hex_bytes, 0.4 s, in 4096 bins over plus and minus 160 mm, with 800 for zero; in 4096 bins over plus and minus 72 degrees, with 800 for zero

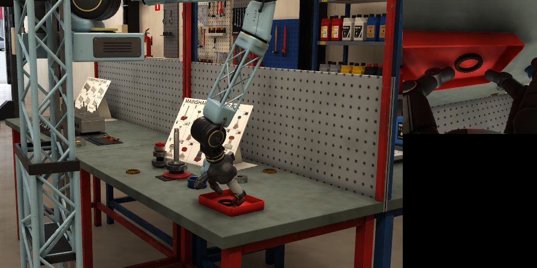R 88 514 1761, 24 85 47, -65 -22 72, 55, tips 0 -40 165, 30 116 164, 0 38 167, -30 119 162. Camera 544, 0 17 99, 100 -1 0

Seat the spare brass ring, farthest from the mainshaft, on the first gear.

61A8CE6647F68307989F58008008008008297EB80080080080081F7E4
